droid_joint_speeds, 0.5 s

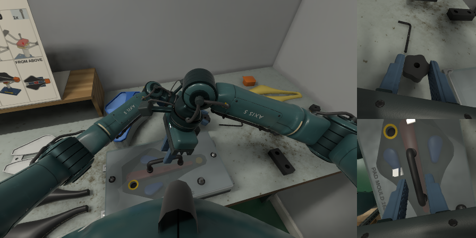R joints 63 21 -69 113 -104 89 -18, 350 31 941, -8 33 -94, 97 23 0, 27. L joints 51 6 -50 54 -83 65 -75, 538 -95 878, -8 -87 -48, -100 9 0, 36. Torso joints 403. Base. Head 0 47. Camera 109 0 1331, 68 0 -73, 0 -100 0

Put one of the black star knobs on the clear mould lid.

[-0.10, 0.66, 0.31, 0.18, 0.06, -0.10, 0.24, 0.43, -0.07, 0.60, 0.23, 0.85, 0.09, 0.24, 0.47, 0.99, 0.000, 0.000, 0.000, 0.000, 0.00, 0.00]
